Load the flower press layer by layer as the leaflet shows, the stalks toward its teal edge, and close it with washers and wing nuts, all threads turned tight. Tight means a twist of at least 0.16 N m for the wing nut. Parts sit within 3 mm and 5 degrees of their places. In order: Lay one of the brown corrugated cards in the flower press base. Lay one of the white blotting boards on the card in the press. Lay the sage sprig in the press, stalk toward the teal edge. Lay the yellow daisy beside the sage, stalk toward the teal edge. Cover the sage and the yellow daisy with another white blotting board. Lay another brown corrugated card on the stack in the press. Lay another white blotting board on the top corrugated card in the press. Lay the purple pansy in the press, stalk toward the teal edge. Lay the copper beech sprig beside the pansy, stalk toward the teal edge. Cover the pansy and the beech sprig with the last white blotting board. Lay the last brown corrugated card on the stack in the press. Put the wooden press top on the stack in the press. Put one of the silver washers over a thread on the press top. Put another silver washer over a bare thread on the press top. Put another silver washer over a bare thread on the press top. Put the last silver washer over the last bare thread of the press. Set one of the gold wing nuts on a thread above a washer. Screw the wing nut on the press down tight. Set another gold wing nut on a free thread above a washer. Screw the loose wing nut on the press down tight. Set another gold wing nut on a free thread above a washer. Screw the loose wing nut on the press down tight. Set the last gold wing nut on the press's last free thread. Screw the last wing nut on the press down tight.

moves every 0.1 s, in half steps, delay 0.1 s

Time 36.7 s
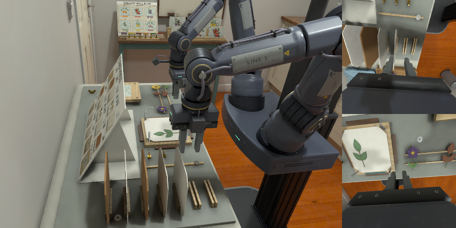C532 R513634505500600499482501598018e562523536 L520613389500600499598500518030e595530392

R494500627
R494504627
R495508629
R493518623
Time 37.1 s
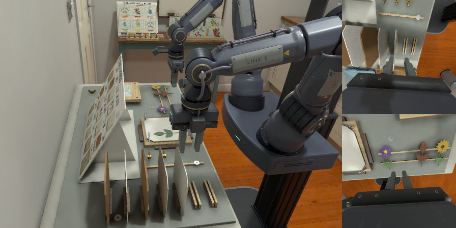C532 R511635532500600499482501598018e566523548 L520613389500600499598500518030e595530392

R494530619
R494544621
R495548612
R497544592
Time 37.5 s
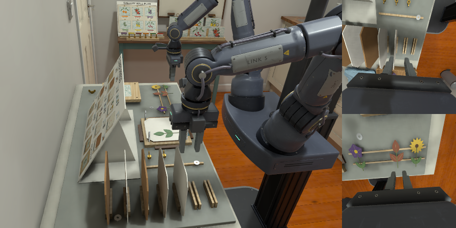C532 R510641557501600499482501598018e563525553 L520613389500600499598500518030e595530392

R498532565
R499516534
hold
hold
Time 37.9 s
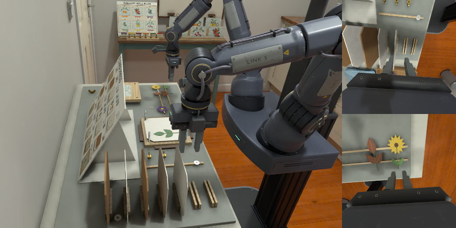C532 R509648572501600499482501598018e556529556 L520613390500600499598500518030e595530392

hold
hold
hold
R501500497
hold
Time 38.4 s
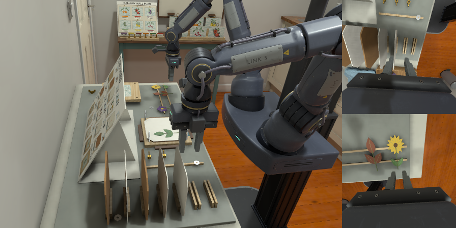C532 R509648572500600500482500598018e556529556 L520613390500600499598500518030e595530392

hold
R502498499
hold
R502500499
R504508499
R504518499
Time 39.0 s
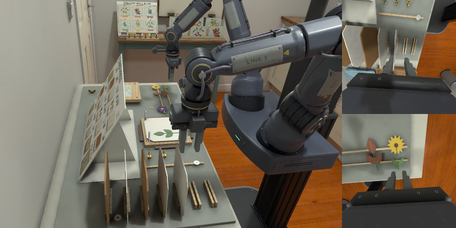C532 R509649571500600500482500598018e556529556 L520613390500600499598500518030e595530392

R504530499
R502536499
R502534499
R502524499
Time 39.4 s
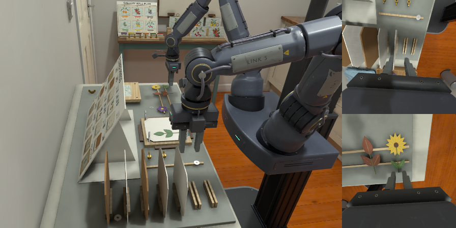C532 R509655571501600500482500598018e551532556 L520613390500600499598500518030e595530392

R502514499
R502506499
R502502499
hold
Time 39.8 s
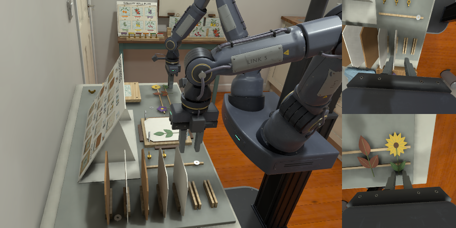C532 R509658571500600500482500598018e548534556 L520613390500600499598500518030e595530392

R502498499501500502482
hold
R503498501500500500500
hold
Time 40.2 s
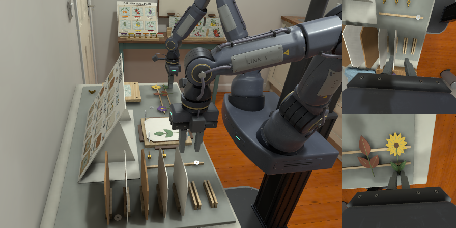C532 R509658571500600500482500598003e549533556 L520613390500600499598500518030e595530392

hold
R502500499
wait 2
R502478499
R502450499e532476489
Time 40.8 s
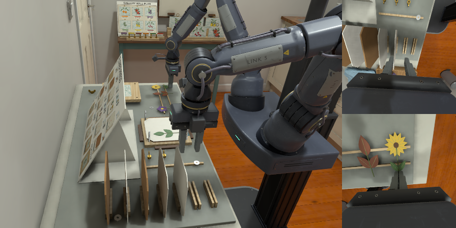C532 R509658571500600500482500598001e549533556 L520613390500600499598500518030e595530392

R500416500
R502396493
R504404469
R505432437
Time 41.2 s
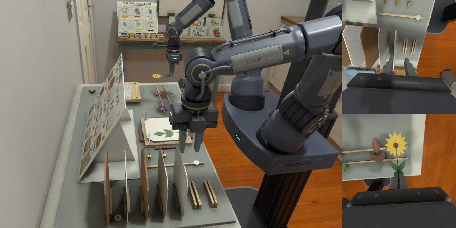C532 R509640570500600500482500598001e560527555 L520613390500600499598500518030e595530392

R507466402
R510488380
R512498366
R512498366
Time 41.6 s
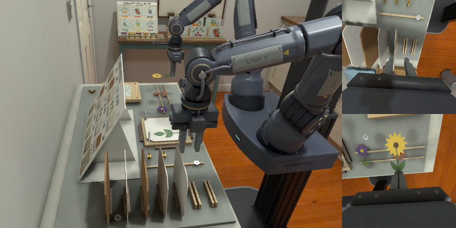C532 R510634548500600500482500598001e569523553 L520613389500600499598500518030e594530391

R511498369
R513500364
R512500366
R510500367
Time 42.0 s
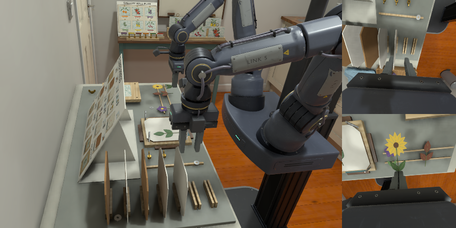C532 R513634520500600501482499598001e566522545 L520613389500600499598500518030e594530392

R511498369
R511502371
R509518382
R508536408
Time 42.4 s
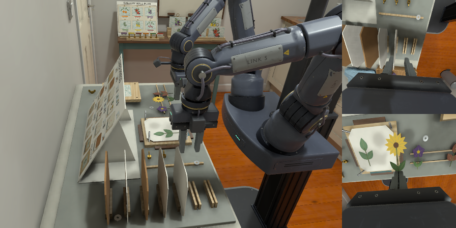C532 R515634492500600501482499598001e561523531 L520613389500600499598500518030e595530392

R505554447
R503562484
R501544502
hold
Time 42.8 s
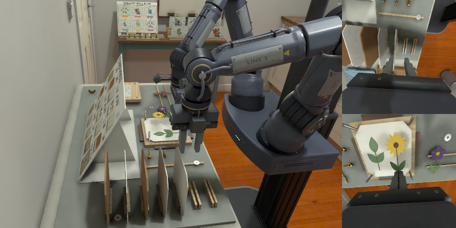C532 R516646482500600501482499598001e553527518 L520613389500600499598500518030e595530392

hold
hold
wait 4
R501500504
hold
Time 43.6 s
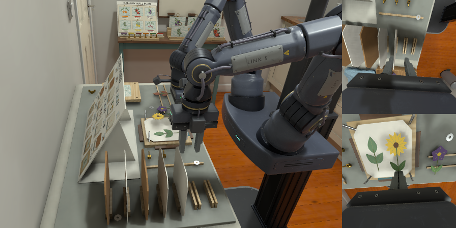C532 R515646483500600500482500598001e552528518 L520613389500600499598500518030e595530392

hold
hold
R501504502
R501512502
R501524502
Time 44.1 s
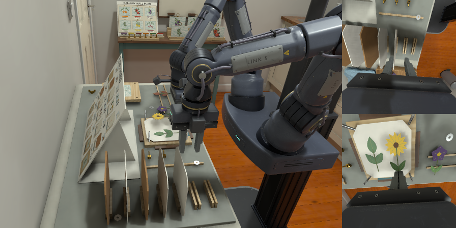C532 R515647483500600500482500598001e552528518 L520613389500600499598500518030e595530392

R501530502
R501528502
R503522501
R503514501
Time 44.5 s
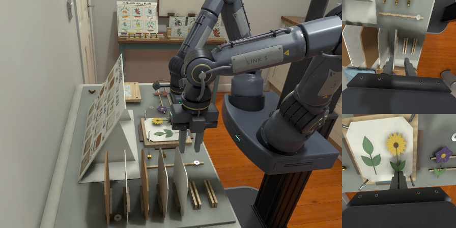C532 R515652483500600500482500598001e549531515 L520613389500600499598500518030e595530392

R501506502500500500513
R501502502
hold
hold
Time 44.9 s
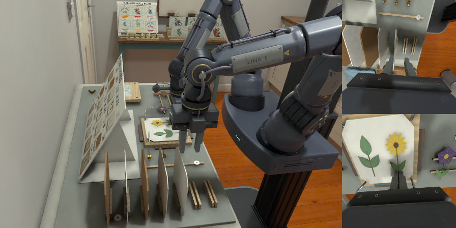C532 R515654483500600500482500598001e548532514 L520613389500600499598500518030e595530392

hold
hold
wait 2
R501478504 L498506501
R497456510500500500506 L492514501
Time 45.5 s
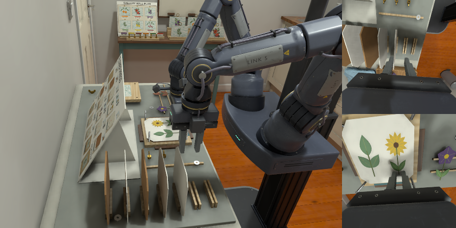C532 R515654483500600500482500598014e548532514 L520613389500600499598500518030e595530392

R486444537 L487524500
R472444570 L483532500
R461448593 L487536500
R455450605 L494534500
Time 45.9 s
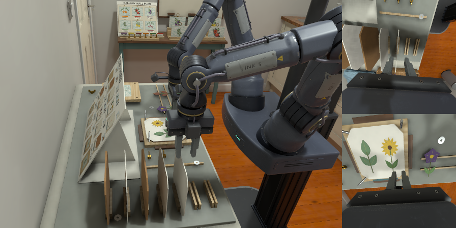C532 R512644490500600500482500598014e552527523 L517618389500600499598500518030e591532390

R454452610 L498526501
R455454607 L501516502503500501470
R453454608 L503508501
R456456603 L503500501500500500500
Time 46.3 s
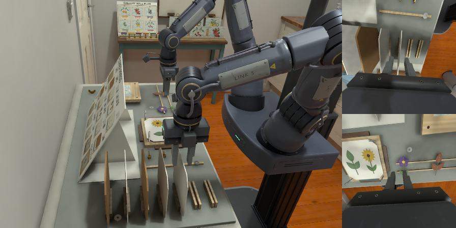C532 R502634512500600500482500598020e556525538 L516624389500600500598500518030e588534388

R464462585501500502500
R475472562
R490486531
hold
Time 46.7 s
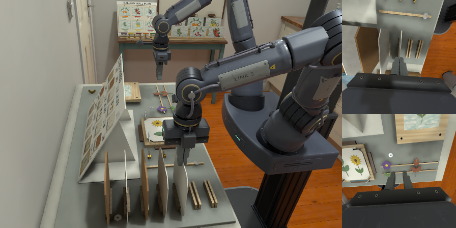C532 R494626530500600500481500598020e559525545 L516625389500600500598500518001e588534388

hold
R502500499
hold
hold
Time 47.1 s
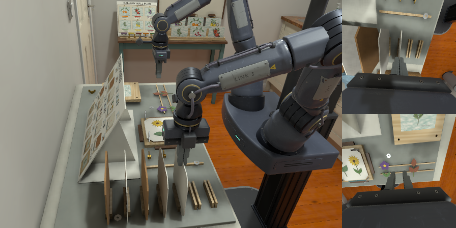C532 R494626531500600500482500598020e559525546 L516625389500600500598500518001e588534388

hold
hold
R502498499
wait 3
L503480501
L501458504
L501440515501500502500
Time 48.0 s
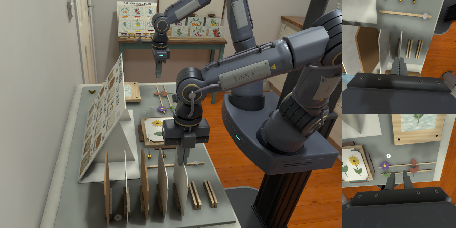C532 R494626531500600500482500598020e558525545 L516623389500600500598500518001e588534389

L497436533499500503500
L492448567498500505500
L487468594499500509500
L485480607498500511500
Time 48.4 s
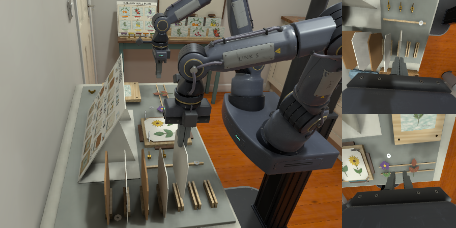C532 R494626531500600500482500598020e558525545 L515612396498600499598503518001e591530392

L485482614498500511500
L490486614498500513500e487496517
R502500499 L495492612498500518500e491496516
L500498608497500527500
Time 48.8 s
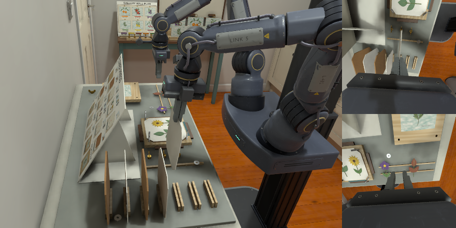C532 R494626531500600500482500598020e558525545 L512608419489599498598511518001e590529397

R502498499 L505504609495500534500
L513512608493500539500
L519518606492500543500
L520520605493500545500
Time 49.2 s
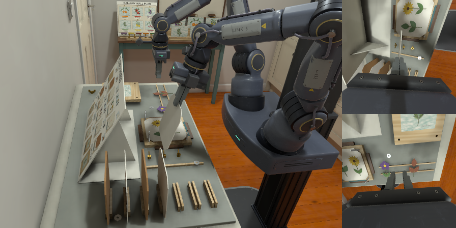C532 R494626531500600500482500598020e558525545 L512609442467594493593534517001e590526402

L522520603493500545500
L522522596493500545500
L519526584494500543500
L515532565496500537500
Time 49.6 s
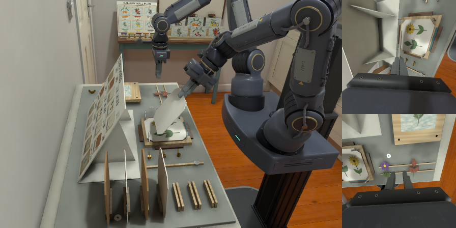C532 R494626531500600500482500598020e558525545 L516614464438578487577563513001e584524414

L509538543496500531500
L504546524497500527500
L501552510497500522500e434536572
L500554500497500520500e437542567
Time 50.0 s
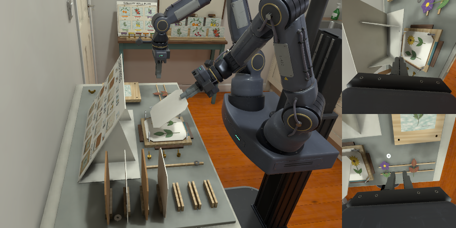C532 R494626531500600500482500598020e558525545 L518622474422561485560580511001e571528432

L501554497499500520500
L501548497497500516500
L502532499498500511500
L502514499
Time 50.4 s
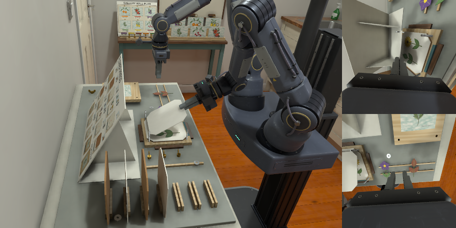C532 R494626531500600500482500598020e558525545 L518634474414549484548587509001e559537446

hold
hold
hold
L501500497501500502500
L501502497
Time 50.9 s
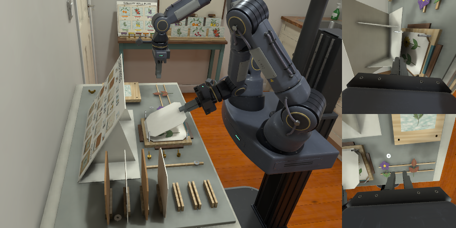C532 R494626531500600500482500598020e558525545 L518636475413547484546588508001e557539449

L502506499
L500508500
L499510498
L501508497500498500513
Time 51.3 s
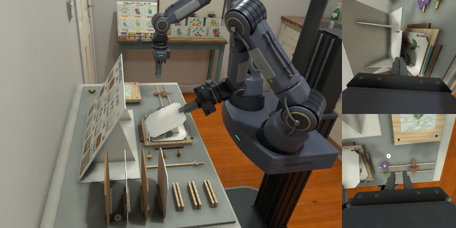C532 R494626531500600500482500598020e558525545 L517637475413546484546589508001e556540450

hold
hold
hold
hold
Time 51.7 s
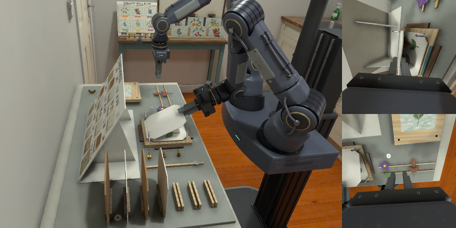C532 R494626531500600500482500598020e558525545 L517638474413546483546589509014e555541451

hold
L504504499
L509516501
L513528502
L513536502
